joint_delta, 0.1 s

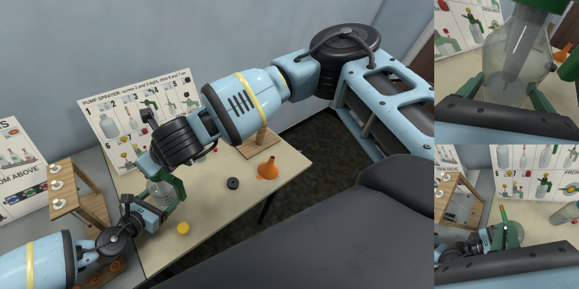R joints 117 23 -109 115 -132 59 80, 498 0 984, 56 31 -77, 49 -87 1, 6. L joints 80 31 -112 96 -47 -27 -62, 494 4 804, 59 -72 -36, -77 -63 1, 91. Torso joints 466. Base. Head -24 47. Camera 147 -32 1383, 62 -28 -74, -41 -91 0

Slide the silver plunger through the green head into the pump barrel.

R499500500500499500501526 L501500500500501500500493 E500500
